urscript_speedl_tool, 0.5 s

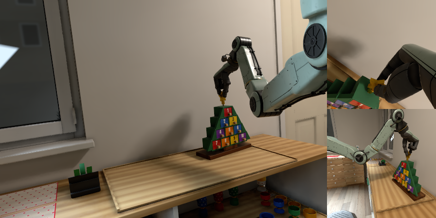R 301 77 1180, -2 100 4, -43 -4 90, 0, tips 19 44 148, 22 67 150, 8 54 75, -13 51 67. Base. Camera 391, -1 10 99, 100 10 0

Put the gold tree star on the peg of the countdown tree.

speedl(in_tool([-0.001, -0.002, 0.019, 0.00, 0.00, 0.00]), a=5)
rq_move(255)
set_thumb([0.000, 0.000, 0.000])
set_index([0.000, 0.000, 0.000])
set_middle([0.000, 0.000, 0.000])
set_ring([0.000, 0.000, 0.000])
set_base([0.000, 0.000, 0.000])
